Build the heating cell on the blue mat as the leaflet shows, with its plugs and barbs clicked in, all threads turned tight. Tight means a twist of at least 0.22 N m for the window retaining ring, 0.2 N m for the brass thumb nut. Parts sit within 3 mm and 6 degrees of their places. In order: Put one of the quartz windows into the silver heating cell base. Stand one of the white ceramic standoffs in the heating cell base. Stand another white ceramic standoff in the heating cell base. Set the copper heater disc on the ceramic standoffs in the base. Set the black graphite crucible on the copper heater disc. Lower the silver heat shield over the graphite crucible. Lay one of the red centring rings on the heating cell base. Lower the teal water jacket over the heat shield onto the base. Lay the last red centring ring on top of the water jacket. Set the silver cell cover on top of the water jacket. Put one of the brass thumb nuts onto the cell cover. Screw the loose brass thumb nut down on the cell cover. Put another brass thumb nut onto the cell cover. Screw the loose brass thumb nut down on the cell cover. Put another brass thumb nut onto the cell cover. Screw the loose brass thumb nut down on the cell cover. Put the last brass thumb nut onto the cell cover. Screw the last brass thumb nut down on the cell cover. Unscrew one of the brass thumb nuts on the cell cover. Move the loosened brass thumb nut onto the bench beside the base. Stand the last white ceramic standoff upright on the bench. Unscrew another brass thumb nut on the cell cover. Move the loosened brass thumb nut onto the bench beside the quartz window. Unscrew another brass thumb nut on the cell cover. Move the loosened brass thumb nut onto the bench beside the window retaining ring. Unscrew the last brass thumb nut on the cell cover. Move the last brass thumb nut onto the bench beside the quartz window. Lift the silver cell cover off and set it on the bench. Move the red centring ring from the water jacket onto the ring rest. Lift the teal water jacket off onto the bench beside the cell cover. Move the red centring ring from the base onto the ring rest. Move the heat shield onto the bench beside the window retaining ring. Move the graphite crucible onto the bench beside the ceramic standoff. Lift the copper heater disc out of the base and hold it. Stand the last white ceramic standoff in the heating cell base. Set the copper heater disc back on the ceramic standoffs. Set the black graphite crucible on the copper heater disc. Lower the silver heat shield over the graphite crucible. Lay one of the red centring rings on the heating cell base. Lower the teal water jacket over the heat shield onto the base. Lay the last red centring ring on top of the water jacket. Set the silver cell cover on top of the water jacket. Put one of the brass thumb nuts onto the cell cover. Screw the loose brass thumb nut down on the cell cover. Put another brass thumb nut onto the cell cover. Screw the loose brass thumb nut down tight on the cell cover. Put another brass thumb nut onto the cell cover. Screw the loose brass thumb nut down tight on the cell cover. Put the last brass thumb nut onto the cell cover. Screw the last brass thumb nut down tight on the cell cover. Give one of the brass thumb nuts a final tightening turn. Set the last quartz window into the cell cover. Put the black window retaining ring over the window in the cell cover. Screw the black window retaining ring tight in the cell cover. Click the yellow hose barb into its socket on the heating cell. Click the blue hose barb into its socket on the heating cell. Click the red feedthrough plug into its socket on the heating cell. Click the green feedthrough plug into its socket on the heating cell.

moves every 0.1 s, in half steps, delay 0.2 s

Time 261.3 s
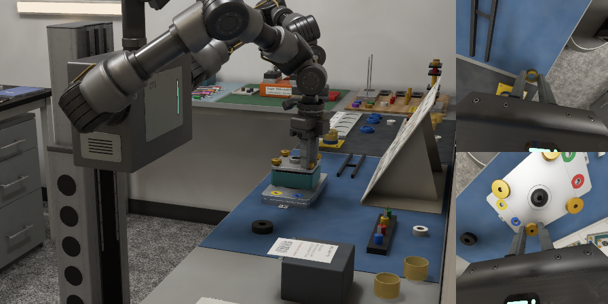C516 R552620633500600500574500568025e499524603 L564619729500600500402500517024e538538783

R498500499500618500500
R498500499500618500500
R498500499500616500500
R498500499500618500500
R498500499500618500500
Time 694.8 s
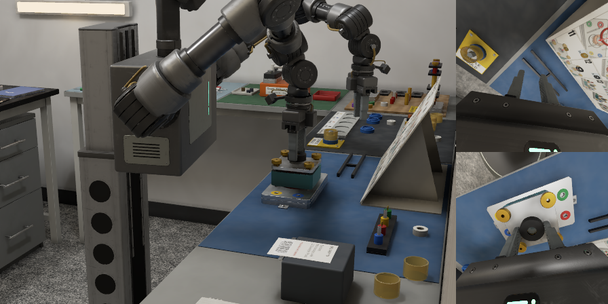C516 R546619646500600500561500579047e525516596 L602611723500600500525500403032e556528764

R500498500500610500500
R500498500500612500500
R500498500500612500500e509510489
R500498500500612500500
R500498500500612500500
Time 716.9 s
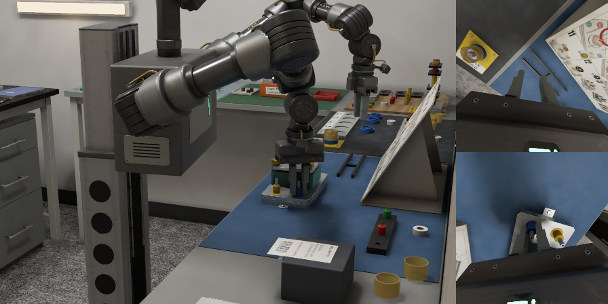C516 R545635623500600500401500483016e532536570 L602611723500600500525500403032e556528764

hold
R498500499500500500512
hold
hold
hold
R500488500
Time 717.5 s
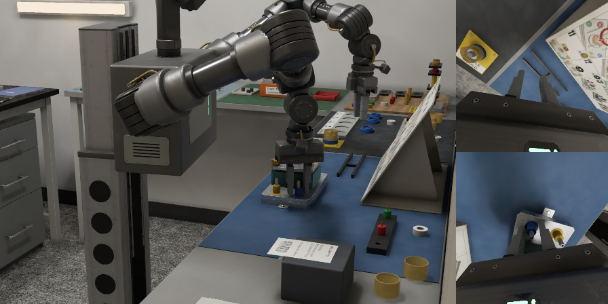C516 R545635623500600500401500483028e532536570 L601611723500600500524500403032e557528764

R500460500
R504428495500506500500
R511400483500520500500
R527396461500540500504
R548420431500566500500e450464460
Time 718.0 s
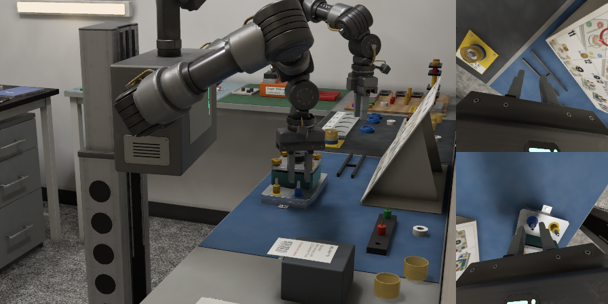C516 R546621622500600500401500489028e526527568 L602611723500600500525500403032e557528764

R567452406500586500500e464488457
R577480393500594500500e481510457
R578496389500594500500e494522463
R578502389500594500500e498514480
R578504389498594499500e503510493
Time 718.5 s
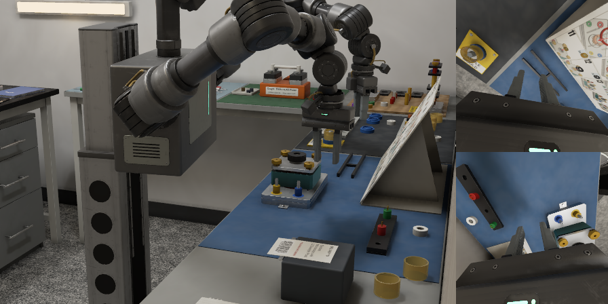C516 R563609598500600501419500559032e517525557 L602611723500600500525500403032e556528764

R578508389498594499500e515520500
R572524398498590499500
R560554417498578499500
R540574445498556499500
R521570470498530499500
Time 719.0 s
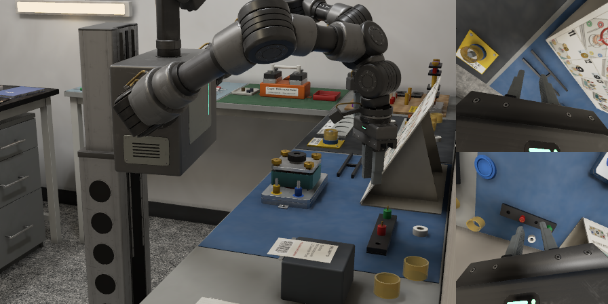C516 R581614572500600501487499599032e522533555 L601611723500600500525500403032e556528764

R506548490498510499500
R500528500
R499514502
R500508500
hold
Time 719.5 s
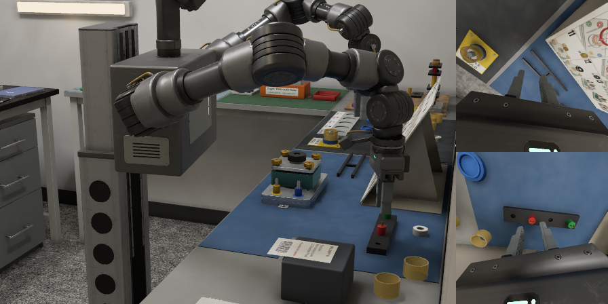C516 R584625568500600500501500600032e525541553 L601611723500600500524500403032e556528764

R500500500
hold
hold
R500524500
R500546500
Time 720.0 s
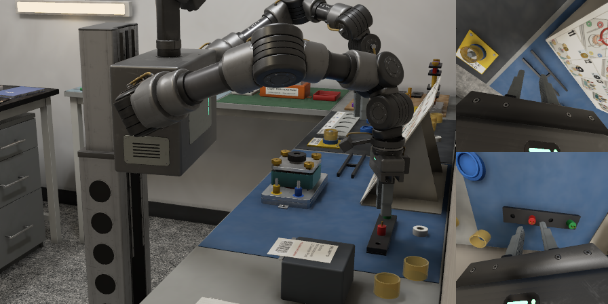C516 R584626568501600500500500600032e525541553 L601611723500600500525500403032e556528764

R500552500
R500542500e506520496
R500528500e506512500
R500516500500500500477e504506502
R500506500
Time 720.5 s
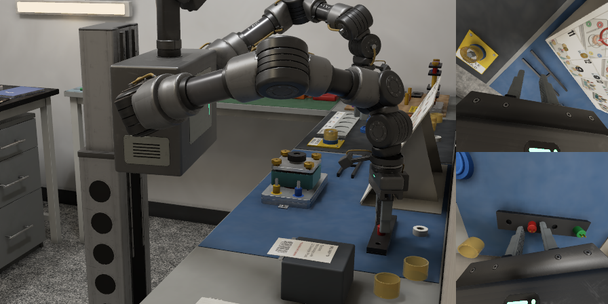C516 R584637568500600500500500600032e527547552 L602611723500600500524500403032e556528764

hold
hold
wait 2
R500496500
R500472500
R500442500
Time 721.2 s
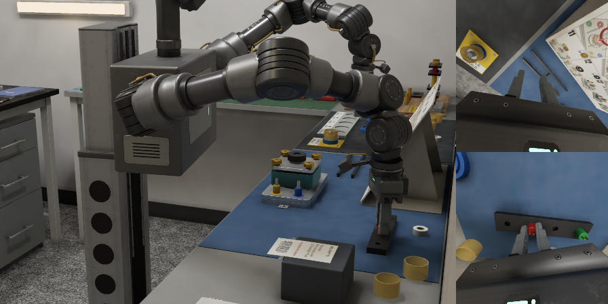C516 R584637568500600500500500600016e527547552 L601611723500600500525500403032e556528764

R497408501
R498386506500496500500
R493382521500476500500
R490394539499454502500e484428545
R485416563499432502500e484430550
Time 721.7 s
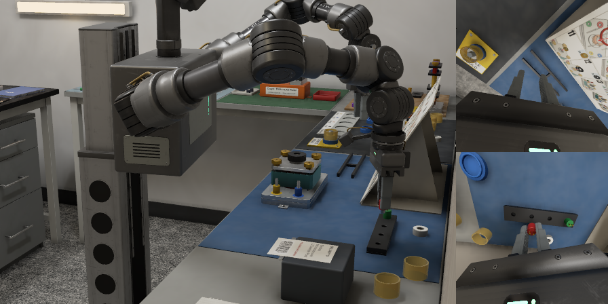C516 R584617569501600500497500600016e523534556 L601611723500600500524500403032e557528764

R480442580499418502500e485442548
R476466594500410500500
R474486600502410501500
R475496602502408501500
R475498602502410501500
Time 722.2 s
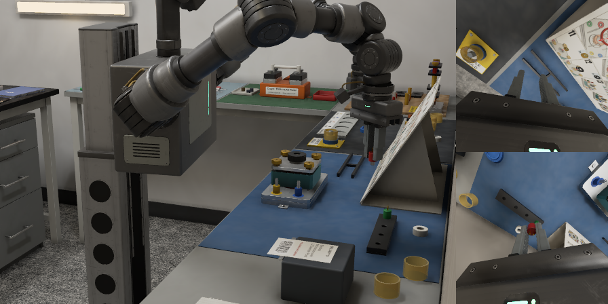C516 R579600589501600499435501576016e520520568 L601611723500600500525500403032e556528764

R474500604500408500500e500474552
R472500603500410500500
R473498601500410500500
R474500600502410501500
R475500602502410501500
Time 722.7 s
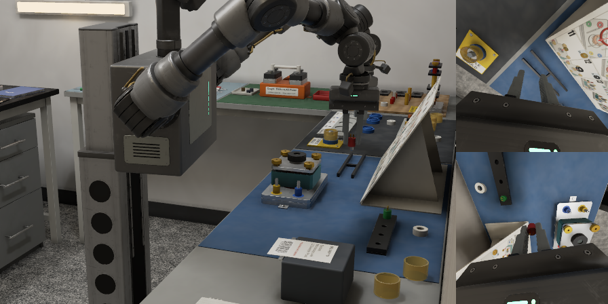C516 R572600616500600499400500503016e521514581 L601611723500600500525500403032e557528764

R475500602500410500500e498482573
R475500602500410500500e495482576
R472504603502408501500e495488576
R474516600502410501500
R477534592502412501500
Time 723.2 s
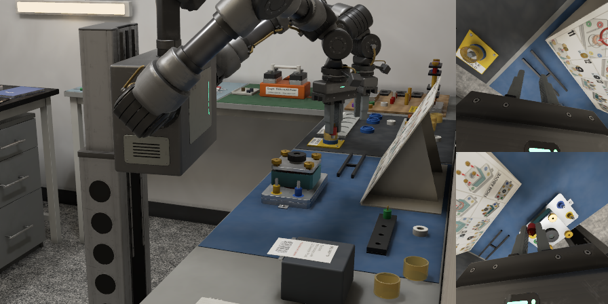C516 R565600643500600499431500428016e520511601 L601611723500600500524500403032e557528764

R481560577502416501500
R486584561501426498500
R490598535501456498500
R496602516
R498580504502498501500e543556500
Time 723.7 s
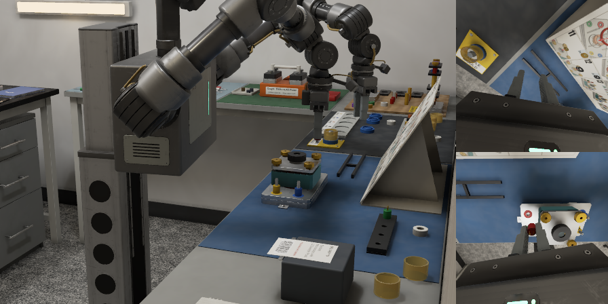C516 R560615663500600499497499400016e526518616 L601611723500600500525500403032e556528764

R500554500
R500530500
R498516499
R498506499
hold
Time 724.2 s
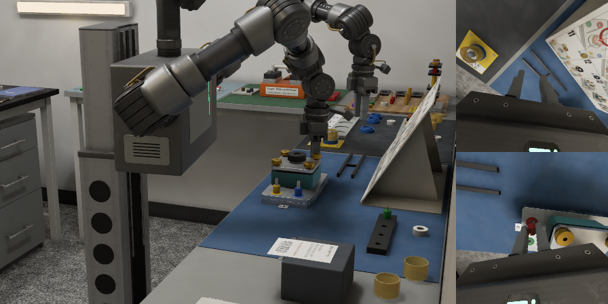C516 R560631665500600500500500400016e532527617 L602611723500600500524500403032e557528764

hold
hold
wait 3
R501506498
R503512499e511518494
R500514500e514522493
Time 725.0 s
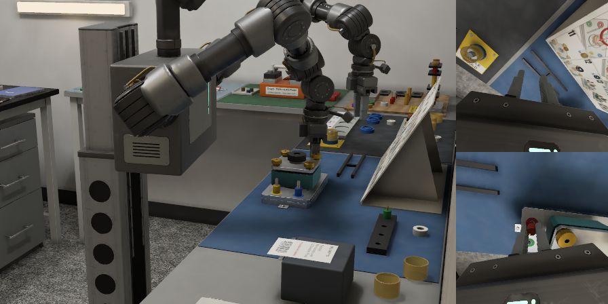C516 R560631664500600500500500400016e533528617 L601611723500600500525500403032e557528764

R500512500e511518494
R500508500e508512497
Re504508500
hold
hold
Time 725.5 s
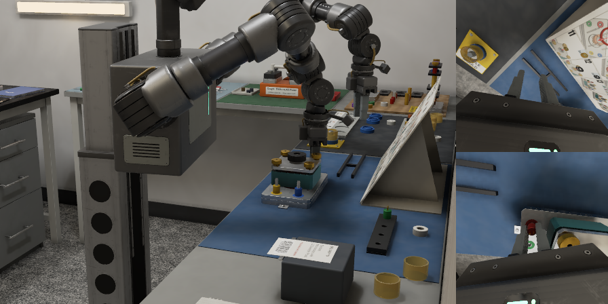C516 R560633664500600500500500400016e535531615 L601610723500600500525500403032e557528764

hold
R500514500
R500522500
R500526500
R500528500
hold
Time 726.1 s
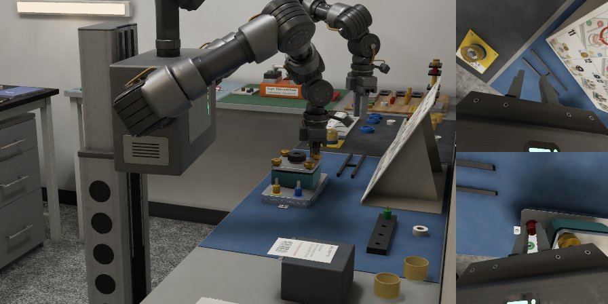C516 R560634664500600500500500400017e535532615 L601610723500600500524500403032e557528764

hold
hold
R500508500
R500498500
R500496500
hold
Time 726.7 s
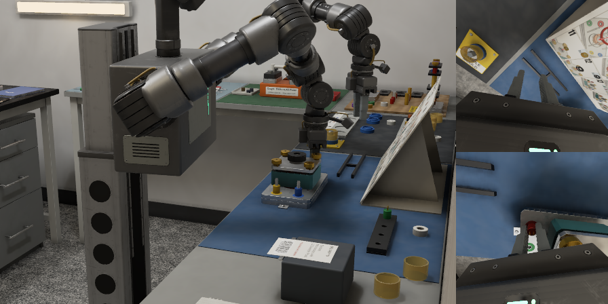C516 R560635664500600500500500400016e536532615 L601611723500600500525500403032e556528764

hold
hold
hold
R500500500
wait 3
R500500500500500500512
hold
hold
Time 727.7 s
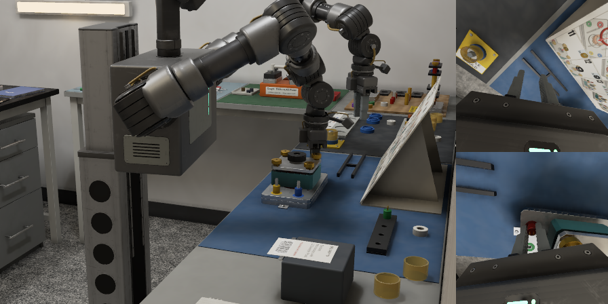C516 R560635664500600500500500400016e536532615 L601611723500600500524500403032e556528764

hold
R498490499
R498464499
R501434498
R502404496
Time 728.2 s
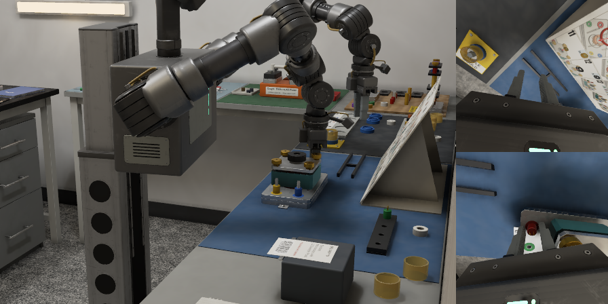C516 R560634664500600500500500400028e535530615 L602611723500600500525500403032e556528764

R505386489500502500504
R511380474500504500500
R520390452500508500500e452438469
R533412425500512500500
R542436405500514500500
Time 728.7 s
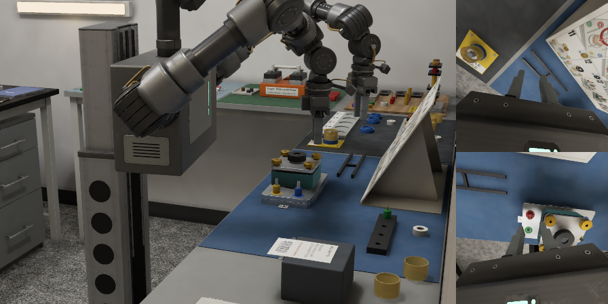C516 R562607661500600500498500400032e524514609 L601611723500600500525500403032e557528764

R550464391500516500500
R552484385500514500500
R553494383500514500500
R553500383498514499500
R550502384498516499500
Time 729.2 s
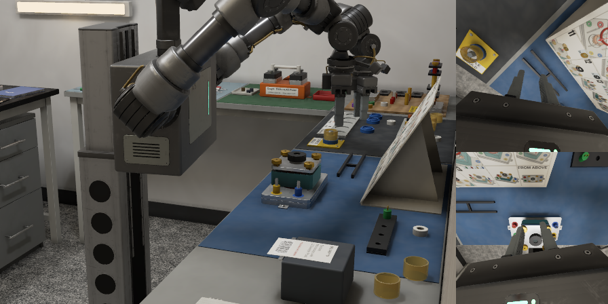C516 R574594634500600501485501401032e520511594 L602611723500600500524500403032e557528764

R553510383498516499500e520532456
R552526385500514500500e535554447
R547552396500514500500e538564449
R538578414498514499500e536564454
R528596438498512499500e535572456
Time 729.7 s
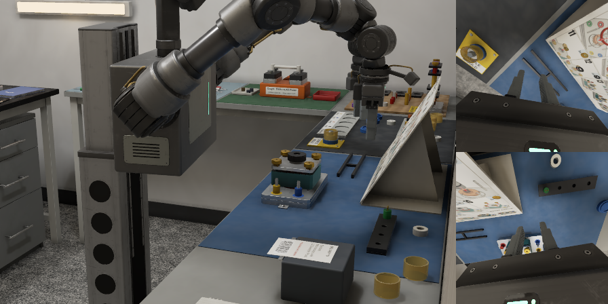C516 R587598604500600501472501404032e526521582 L601611723500600500525500403032e556528764

R516600466e532572459
R507590483
R502564494
R501540498
R499520502
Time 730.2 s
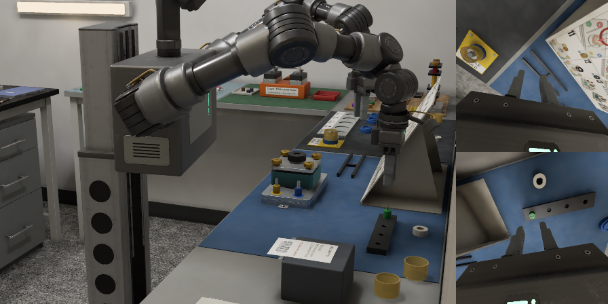C516 R592622592500600500465500406032e534537573 L602611723500600500524500403032e556528764

R499512502
hold
hold
hold
R500522500
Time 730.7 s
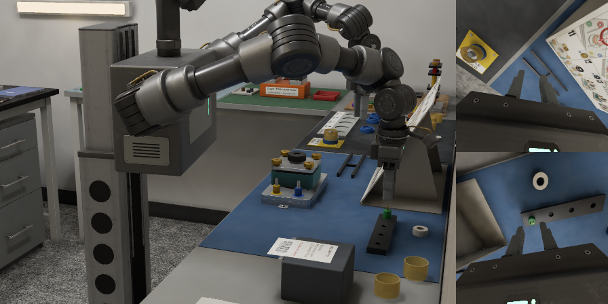C516 R593626592500600500466500406032e534539572 L602611723500600500525500403032e556528764

R500544500
R500550500499500502500
R502540501e513538495
R502528501
R500516500500500500477
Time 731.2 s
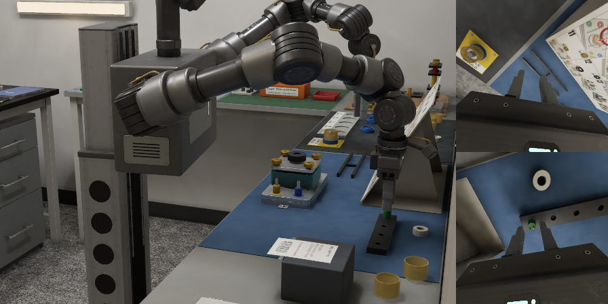C516 R593634592500600500466500406032e537546571 L602611723500600500524500403032e556528764

R500506500
hold
hold
R500496500
R500472500
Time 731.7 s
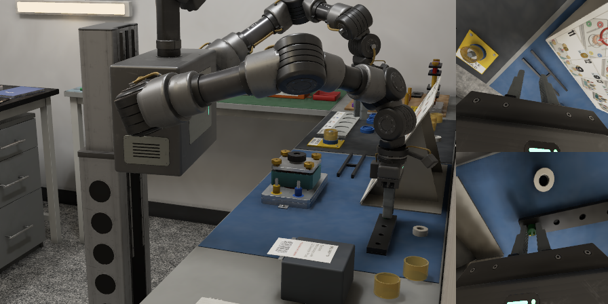C516 R593637592500600500466500406017e537548571 L601611723500600500524500403032e556528764

R500440500
R497404501
R495378507
R484372528
R470384552e467420538
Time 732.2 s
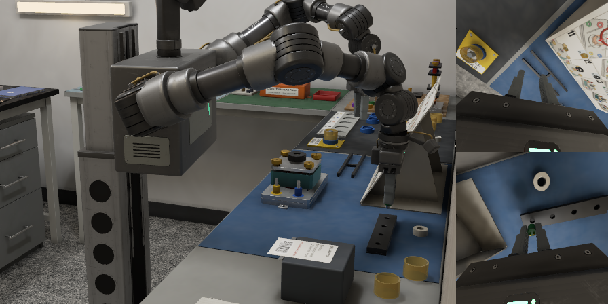C516 R593622592500600500466500406017e534537573 L602611723500600500524500403032e556528764

R454416580e466428536
R438448602e471448527
R431478614e478460528
R430494618e484470533
R429500620e496482537
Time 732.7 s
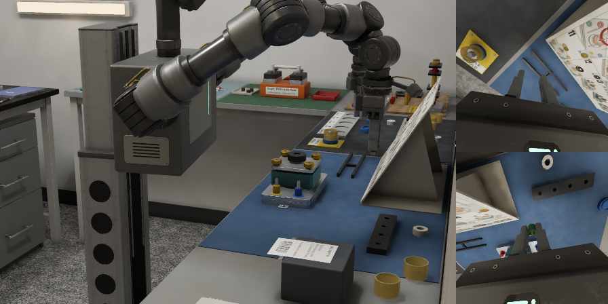C516 R582600611500600499466500406017e526520582 L601611723500600500525500403032e556528764

R429502620e502490542
R429502620
R429504620
R428510622
R432522617
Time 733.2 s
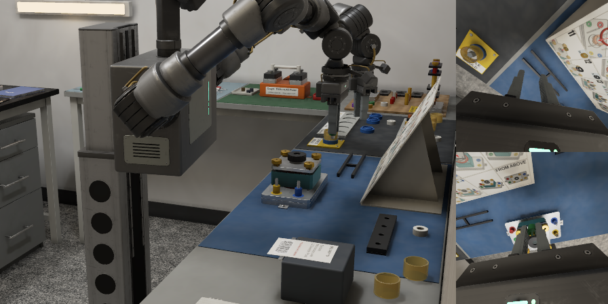C516 R563599642500600499466499406017e526517594 L601611723500600500525500403032e556528764

R440554603
R452586580
R471608549
R489608521
R495588507
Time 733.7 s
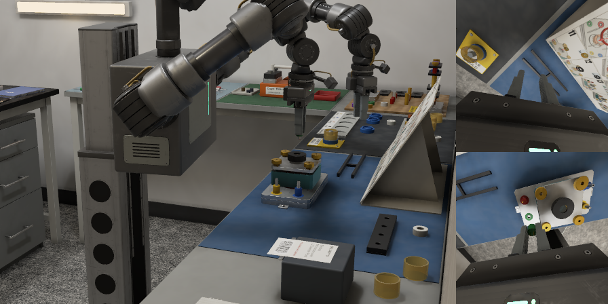C516 R548613668500600499466499406017e533527611 L601611723500600500525500403032e556528764

R497558501
R498532499
R500518500
hold
R501502498
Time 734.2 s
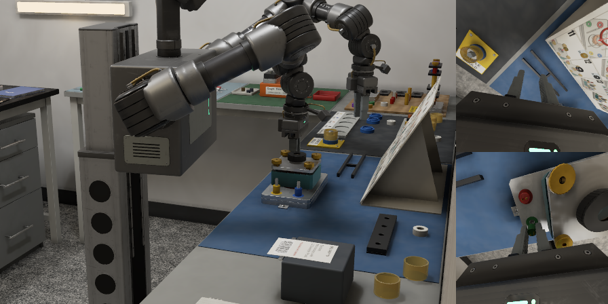C516 R547630669500600500466500406017e538537613 L601611723500600500524500403032e556528764

hold
hold
hold
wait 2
R501506498
R503512499
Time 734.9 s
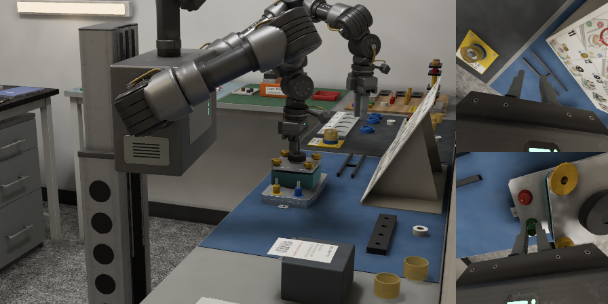C516 R547631669500600500466500406017e538537613 L602611723500600500525500403032e556528764

R501514498
R500512500
R500510500
hold
hold
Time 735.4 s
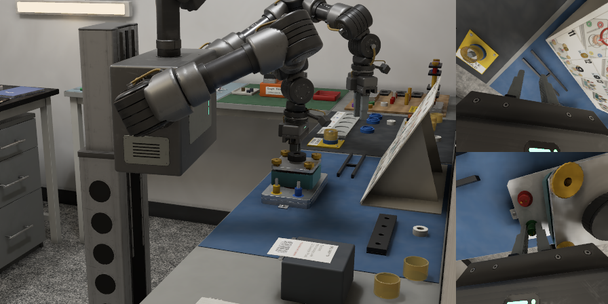C516 R547633669500600500466500406017e539539613 L601610723500600500524500403032e556528764

hold
R500514500
R500520500
R500524500
R500526500
hold
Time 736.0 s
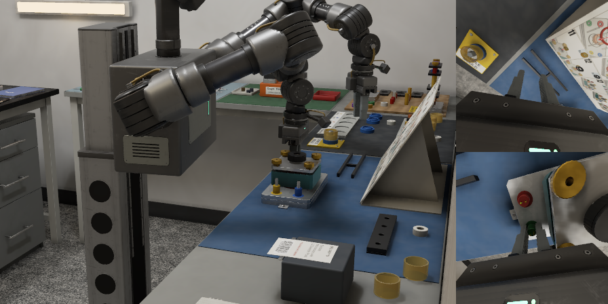C516 R547635669500600500466500406017e540540613 L601610723500600500524500403032e557528764

hold
hold
R500508500
R500498500
R500496500
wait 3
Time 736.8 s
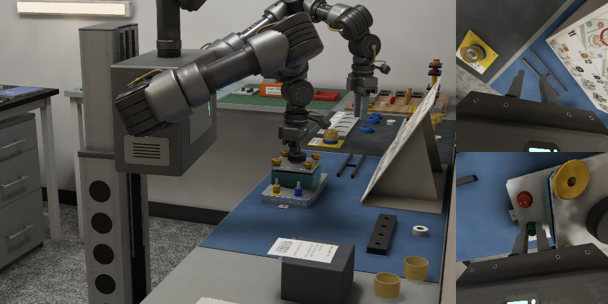C516 R547635669500600500466500406017e540540613 L602611723500600500525500403032e556528764

hold
R500500500
hold
hold
hold
R500500500500500500511
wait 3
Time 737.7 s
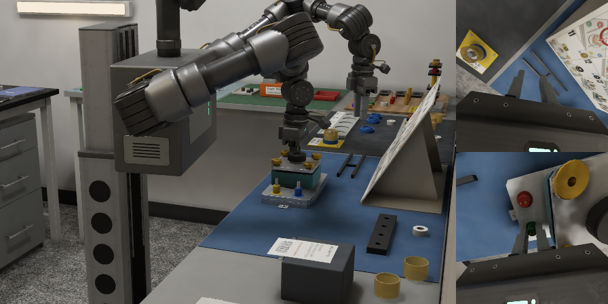C516 R547635669500600500466500406026e540540613 L601611723500600500524500403032e556528764

R498498499 L500500500500500500540
R498476499 L500494500500500500540
R500446500 L500486500500500500540
R500412500 L498488499500500500540
R498388499500500500540 L498494499500500500540
R503376486500504500540 L498498499500500500535
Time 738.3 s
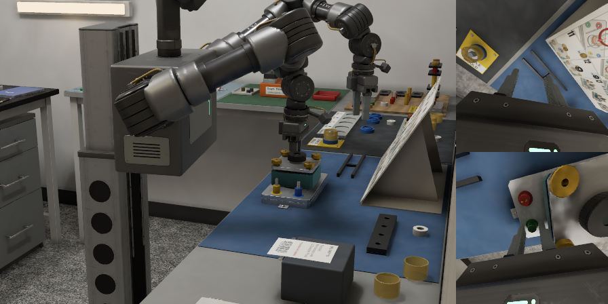C516 R547627669500600500466500406028e537533612 L602609723500600500525500403067e556527764

R508376471500510500540
R515400437500516500540e447428450
R524428406500522500540e449438429
R527458381500526500540e466466410
R527482371500528500537e478490400 L501500498
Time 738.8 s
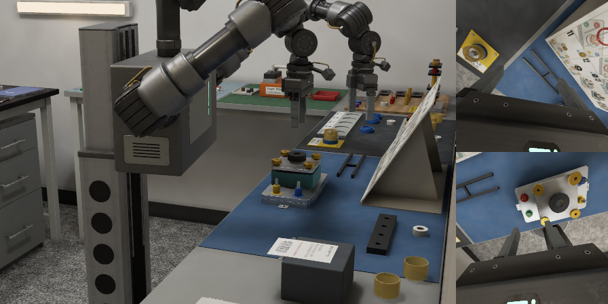C516 R550598660500600500458500409066e524515600 L601609723500600500525500403110e556527764

R519498369500536500500e478502400
R511502368500546500500e464494403
R495500366497548501500e454492403
R481498367498542499500e451500400
R471502371500536500500e447508398
